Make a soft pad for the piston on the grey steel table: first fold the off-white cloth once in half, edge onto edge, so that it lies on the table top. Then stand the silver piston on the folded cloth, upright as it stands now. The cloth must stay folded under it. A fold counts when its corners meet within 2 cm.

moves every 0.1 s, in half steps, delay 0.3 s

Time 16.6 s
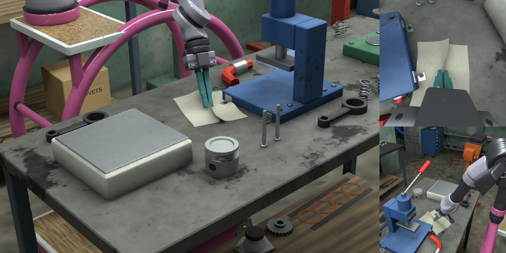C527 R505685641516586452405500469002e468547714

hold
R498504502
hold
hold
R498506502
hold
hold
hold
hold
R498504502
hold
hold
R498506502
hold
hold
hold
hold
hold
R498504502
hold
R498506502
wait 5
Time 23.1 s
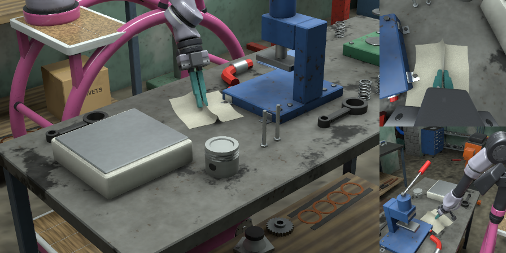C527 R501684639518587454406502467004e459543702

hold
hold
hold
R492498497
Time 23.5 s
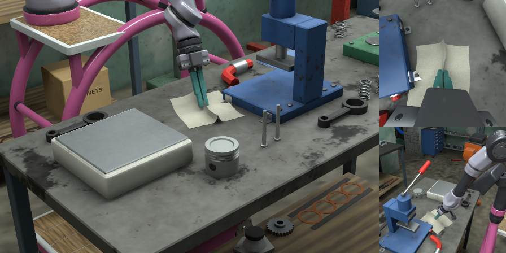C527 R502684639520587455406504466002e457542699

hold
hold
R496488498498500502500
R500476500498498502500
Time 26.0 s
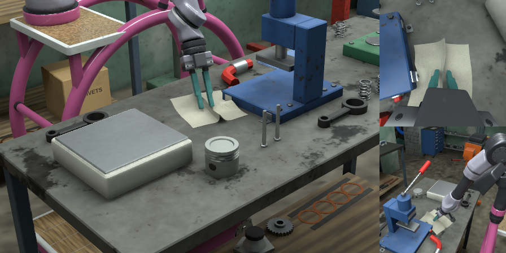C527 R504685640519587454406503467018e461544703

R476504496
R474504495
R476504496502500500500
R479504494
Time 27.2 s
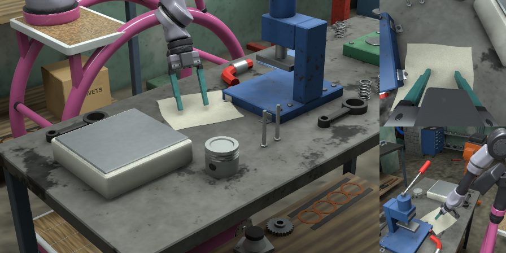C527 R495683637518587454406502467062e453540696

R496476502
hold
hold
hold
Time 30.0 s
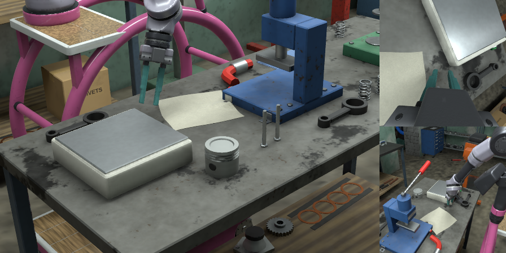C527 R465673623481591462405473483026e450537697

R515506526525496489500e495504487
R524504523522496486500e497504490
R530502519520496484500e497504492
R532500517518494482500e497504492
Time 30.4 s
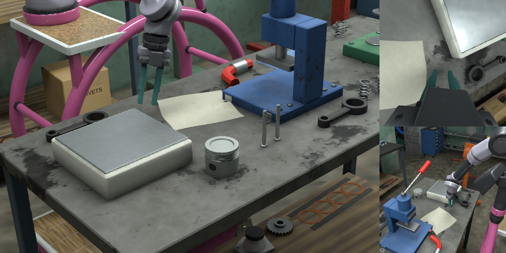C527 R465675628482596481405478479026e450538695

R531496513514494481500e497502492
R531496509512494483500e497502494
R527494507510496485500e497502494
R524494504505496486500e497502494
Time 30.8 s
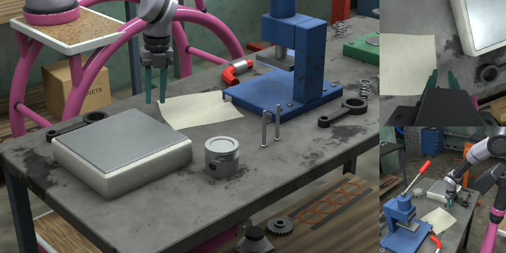C527 R471676632494600495404492474026e450539693

R520494504503496488500e496500496
R514496503503498492500e498500498
R508496501
hold
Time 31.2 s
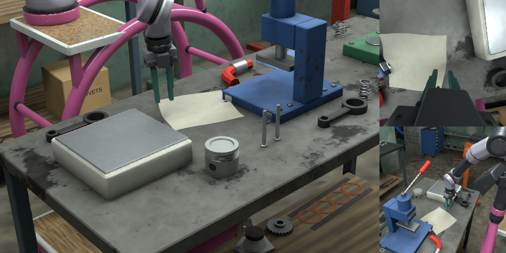C527 R476676633505600501405505470026e449539692

R500498502
hold
hold
R496512500500500498500
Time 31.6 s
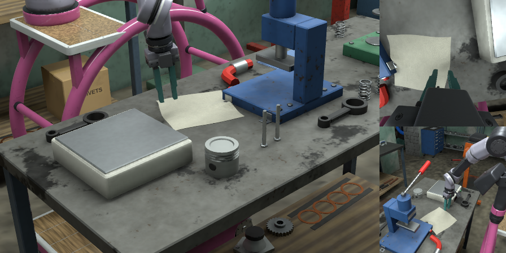C527 R478675633508600503405509469026e449539692

R492526497500500496500
R488536497501500494500
R490538499
R492532499
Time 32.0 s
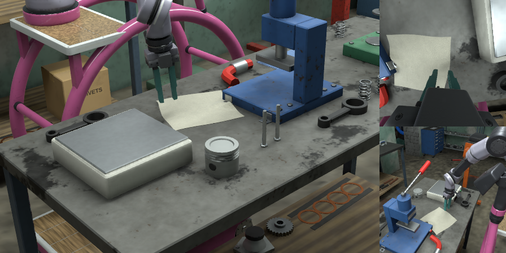C527 R478676633509600503405509469026e449540691

R498524502500500498500
R498514502
R498510502
hold
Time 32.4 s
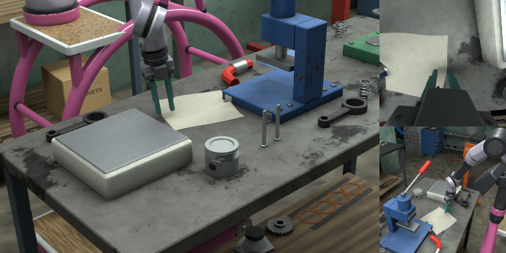C527 R476684632511599503406512469026e447543685

hold
R502504502499498506500
R504502502497498510500
R508502503497500508500
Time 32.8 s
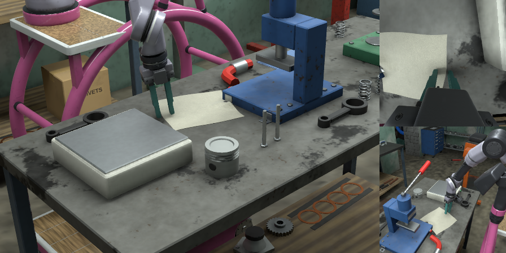C527 R476686632512599504405512470025e447545684

R510500505
hold
hold
hold
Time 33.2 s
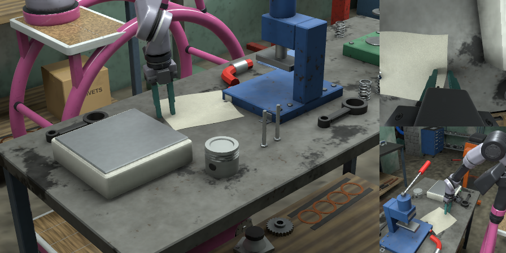C527 R477686632506600502405507469026e451546687

R500496502500500496500
R500494500501500494534
R498494500
hold
R500496502
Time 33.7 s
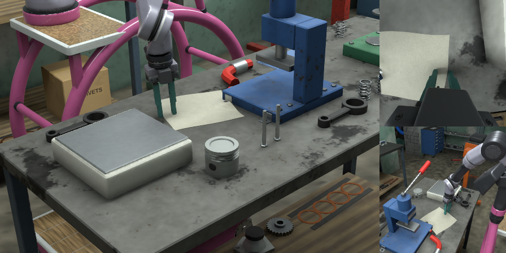C527 R477686633507600502405508469026e451546687

hold
hold
R502498502
R508498505500500504500
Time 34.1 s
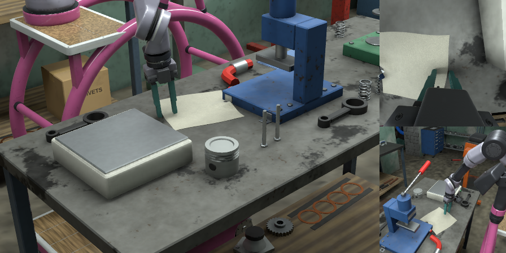C527 R477686633509600503405509469046e450545686

R515500508497500506500
R519502508497500506500
R516502506
R512502505
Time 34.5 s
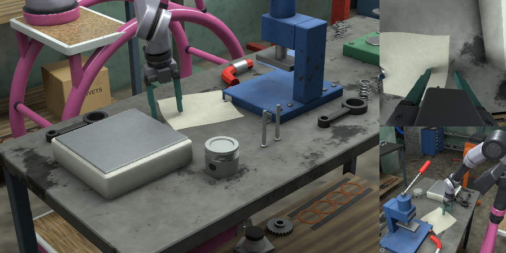C527 R478686633508600503405509469060e451545687

R509500507
R509500507
R510498505
R510496505
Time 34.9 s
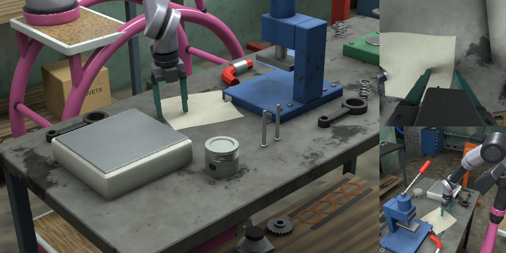C527 R481686634505600501405506469060e454547690

R508492505
R508488505
R506486503
R508486503502500496500
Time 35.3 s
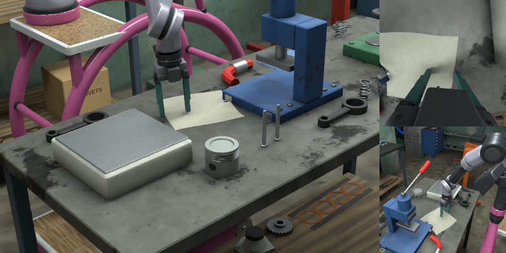C527 R483686635505600502405506469060e455547690

R508484505503500494500
R510484505503500490500e485488492
R511484507503500486500
R512486505506500484500
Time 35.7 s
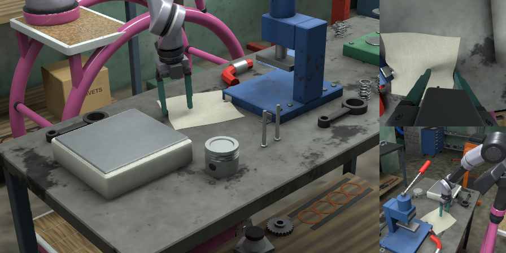C527 R484684635506600502405507469060e455546691

R514486505506500483500
R516488506506500483500
R514490505506500483500
R512496505506500483500
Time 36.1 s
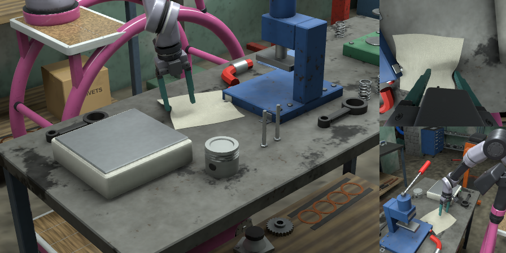C527 R487681636515599505406516470060e450543688

R508502505504500484500
R506506505503500488500
R504506504
R502506500
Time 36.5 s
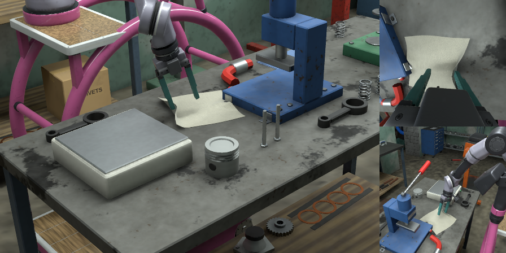C527 R490680637527596509409529471060e442541682

R500506502500500498500
hold
hold
hold
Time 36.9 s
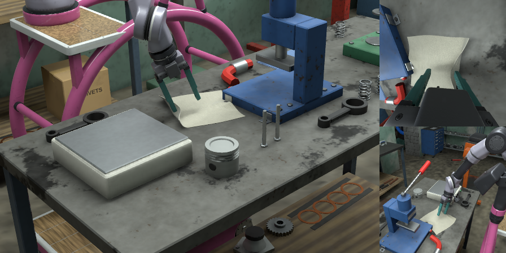C527 R490681637532594511410534471060e439542678

hold
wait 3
R498500500491500505492
R494504499483500512485
R492506501478500516500
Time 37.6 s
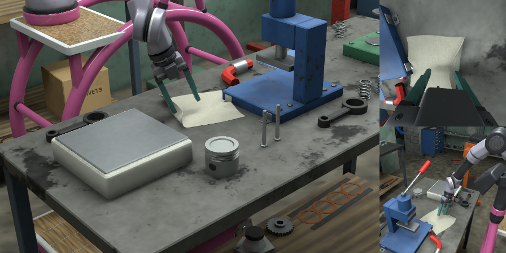C527 R490682637533594511411534471060e438543677

R488506501476502518477
R488506499476504518500
R488504499476504518493
R486504497476504516500
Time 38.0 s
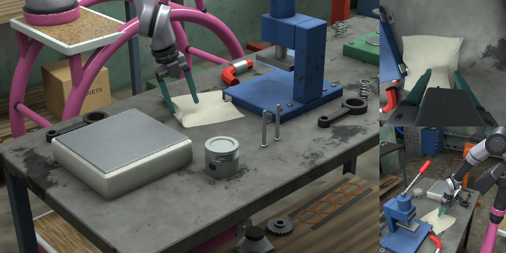C527 R489683637525597500408523468042e443542683

R488502499478504514500
R488502497483504512500
R492500499487502509500
hold
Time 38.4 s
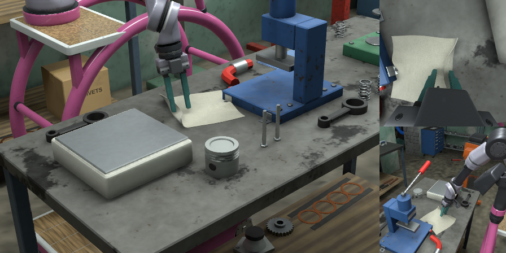C527 R486684636513598483406507468030e453541695

hold
hold
hold
R500498500
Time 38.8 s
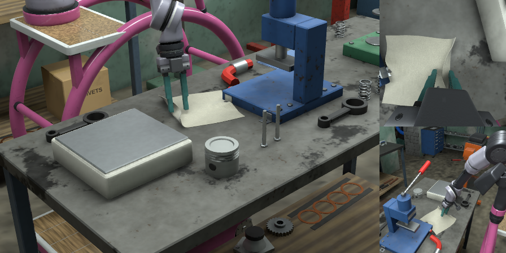C527 R485685635508597475405500469030e459543702

hold
hold
hold
hold
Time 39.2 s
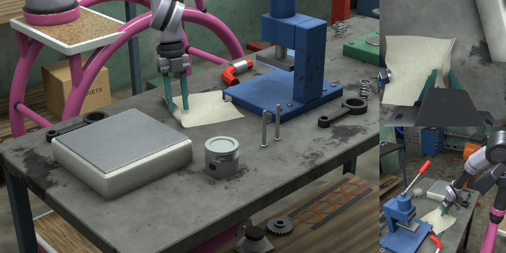C527 R485685635508597475405500469030e460543702

hold
Re496498496
Re487494487
Re480492478
Re478492478
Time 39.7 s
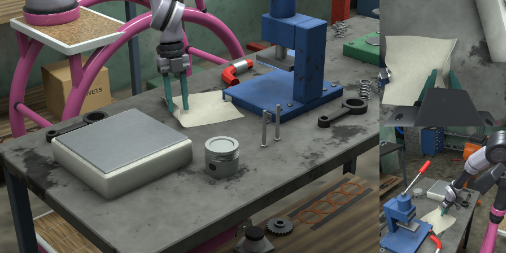C527 R485685635508597476405500469030e460543702

Re480492478
Re482494480
R496498502497502506500e502502502
R492498501494506519500e544520545
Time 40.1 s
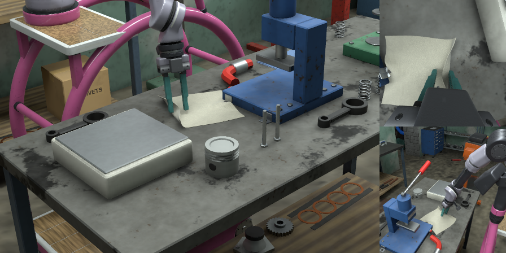C527 R485685635508597475405500469030e456542699

R488496499491508529500e574538578
R486494497489508533500e580550587
R486494497491508527500
R494496499494504516500
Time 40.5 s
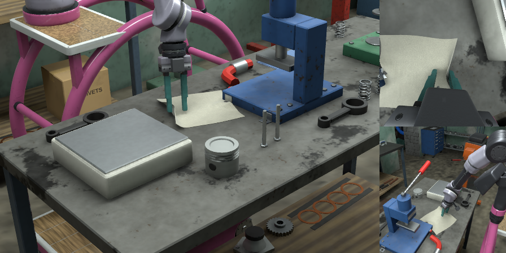C527 R484685635499596473405491471030e458542700

R498496500497502506500
hold
R500498502500500500484
hold
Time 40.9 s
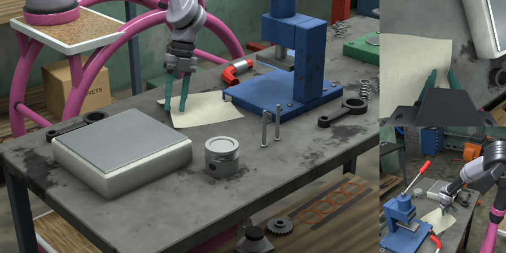C527 R482684634483593468406475476030e470550713

hold
hold
hold
hold
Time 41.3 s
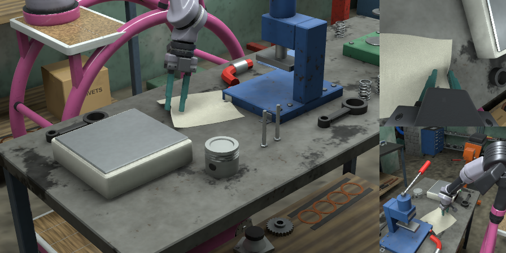C527 R482684634483593468406475476015e470551713

R498498502500500500486
R498500502
hold
hold
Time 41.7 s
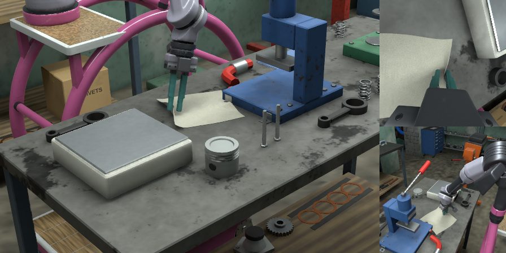C527 R482684634483593469406475476002e470551713

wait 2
R512480499499500494500
R526462497497500486500
R543456494498496484500
R557464496496490483500
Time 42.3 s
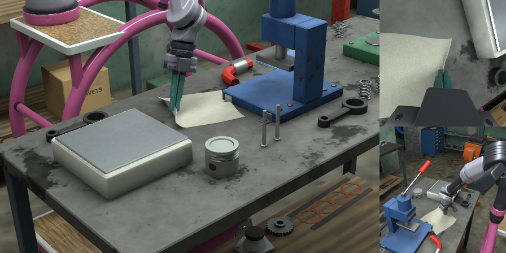C527 R482684634483593469406475476002e470551713

R574476502494488481500
R584486509494490479500
R585498515499490474500
R583504519503488468500
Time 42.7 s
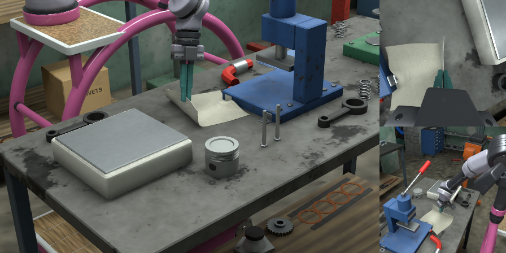C527 R492676633496594466405486473002e466544713

R569508529505486472500
R560508542502488480500
R551500551499496490500
R541490552498502498500
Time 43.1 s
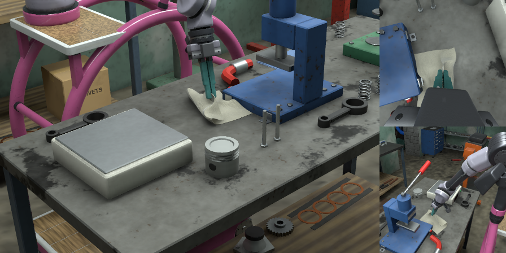C527 R509676636516593466406503466002e463543709

R523488534
R507494513500502502500
hold
R500498502
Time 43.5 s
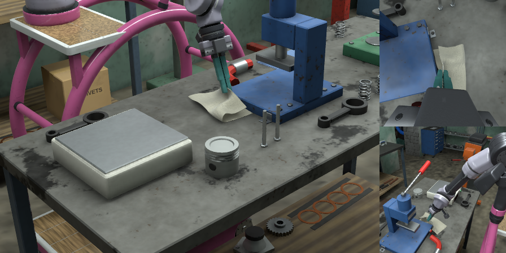C527 R519676646522592466407509463002e464542712

hold
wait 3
R506498503504506498500
R514498503508510499500
R514498503508512499500
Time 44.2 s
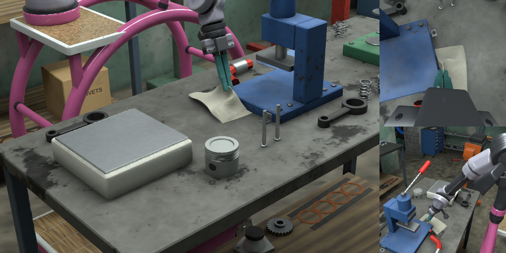C527 R519676646521592466407508464002e465542715

R510500505506510501513
R506500505
R504500502500502500500
hold
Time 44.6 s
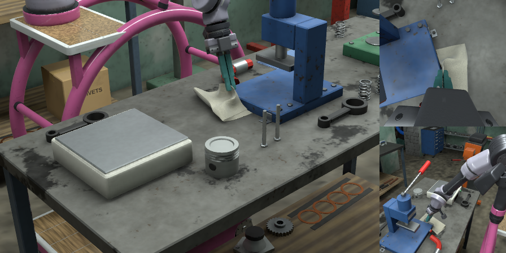C527 R521676647519593469405510471002e466543714

R498496502
R496484498500500498500
R496470496500498496500
R494456495500498500500
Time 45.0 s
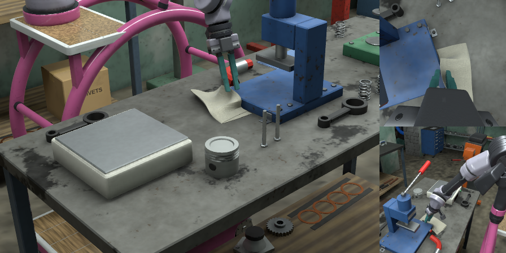C527 R522676647518593469404510472015e467545715

R492450497500498502500
R494464499500498502500
hold
hold
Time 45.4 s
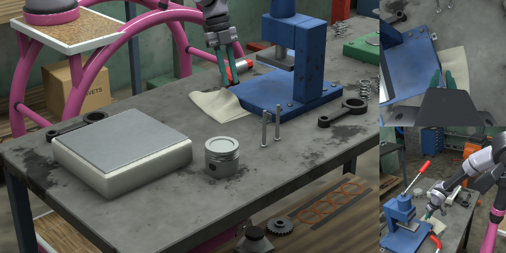C527 R521669646519593470405510471015e464541715

hold
R500506484498492502527
R502516464496484504500
R501524448493478505500
R502526444493476505500
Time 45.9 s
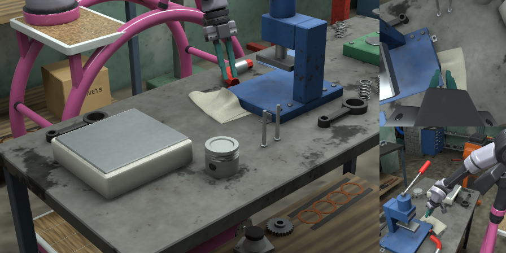C527 R520666646519593470405510471015e462538716

R500532442493474507500
R501538448495474508500
R502542462497478506500
R500538476500484504500
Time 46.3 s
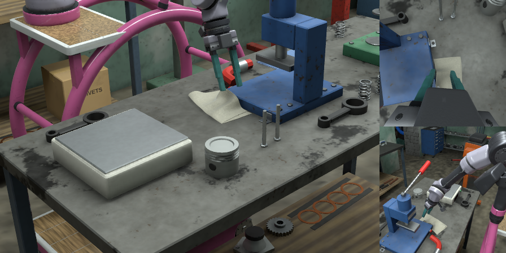C527 R521671636520593469410505457042e462543707

R501532490
R500524498
R500512502
hold
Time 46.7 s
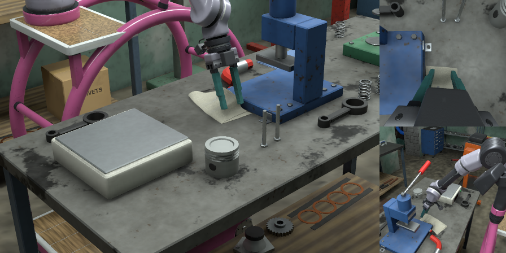C527 R521680627520593471418500443042e461551696

R500498502
hold
hold
hold
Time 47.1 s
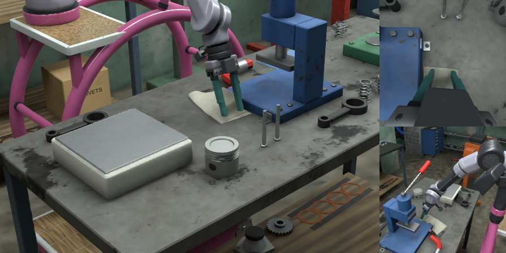C527 R521683627521593471418500443042e462554694

hold
R500498504
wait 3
R500502502
R500508502
R500510502
hold
R500502502
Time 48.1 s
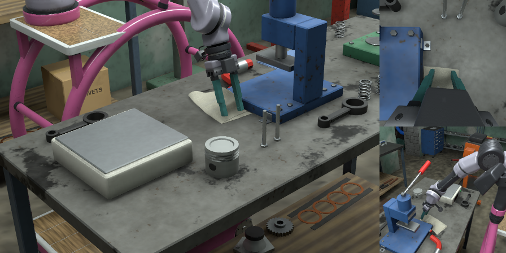C527 R521684627521593471418500443042e462554695

hold
hold
R500502502
R498502500
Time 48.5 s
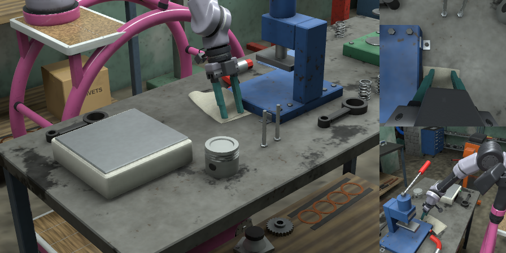C527 R521685627521593471418500443042e463555694

R496504500500504500500
R492504497500508500500
R490504497500510500500
R488504497500512500500
R486504497500514502500
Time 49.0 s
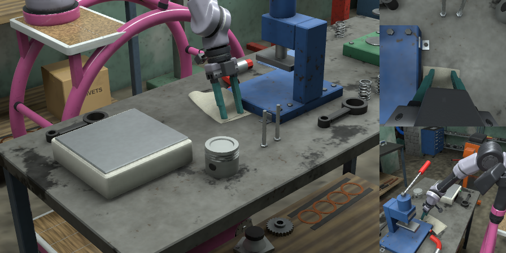C527 R521685627520593470417500444042e463555694

R488504497500512502500
hold
hold
R496504502500500500500
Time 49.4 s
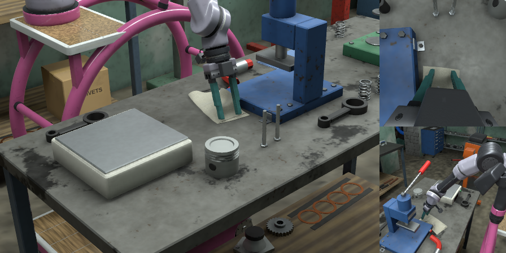C527 R519685626517593469413500451042e464555696

hold
hold
hold
R494504501500504500500
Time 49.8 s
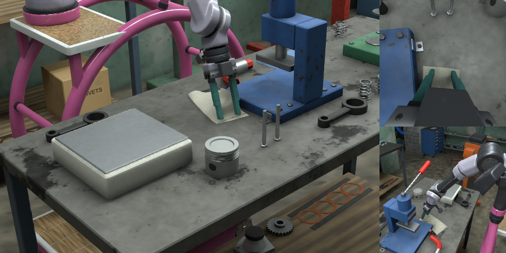C527 R519685626517593468412500452042e465555697

R490504499500508500500
R486506499500514502500
R484506498502516502500
R484504500502518500500
R480504498500518500500
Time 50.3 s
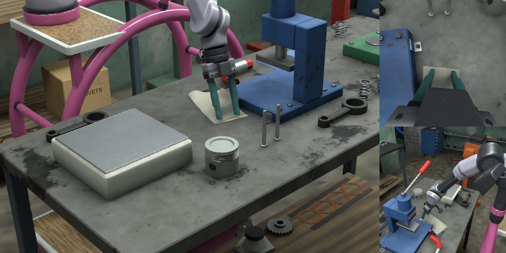C527 R518685625517593468410500456042e465555698

R482506500500516500500
R484504500500514502500
R490504501500510502500
hold
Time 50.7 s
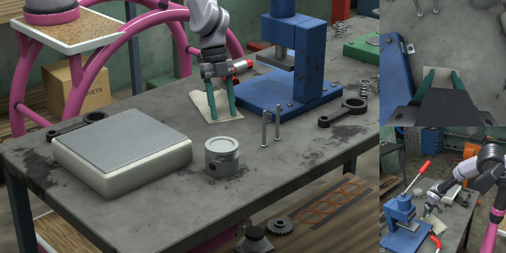C527 R515685625512593466406500467042e467556701

hold
R498490504
R499472506
R501456512502500500500
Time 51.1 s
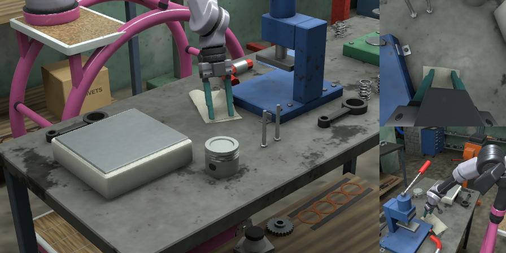C527 R513685625510593465404500472042e469556703

R498450524504498500500
R491452547508496503500
R487458569512494505500
R481468587514492505500
